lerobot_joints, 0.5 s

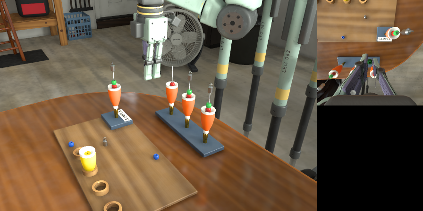R joints 63 105 -70 126 -67 97 -107, 582 20 943, 1 -1 -100, -10 -99 0, 12. Torso joints 610. Base. Camera 1004 630 1258, -52 -70 -49, -80 59 1
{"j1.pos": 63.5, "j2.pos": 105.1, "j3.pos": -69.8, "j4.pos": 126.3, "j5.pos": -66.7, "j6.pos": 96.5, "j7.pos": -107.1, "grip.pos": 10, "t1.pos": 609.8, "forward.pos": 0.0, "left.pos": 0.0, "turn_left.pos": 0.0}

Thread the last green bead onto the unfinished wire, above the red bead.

{"j1.pos": 71.2, "j2.pos": 105.7, "j3.pos": -57.9, "j4.pos": 135.7, "j5.pos": -56.0, "j6.pos": 99.7, "j7.pos": -102.0, "grip.pos": 8, "t1.pos": 609.7, "forward.pos": 0.1, "left.pos": 0.0, "turn_left.pos": 0.0}
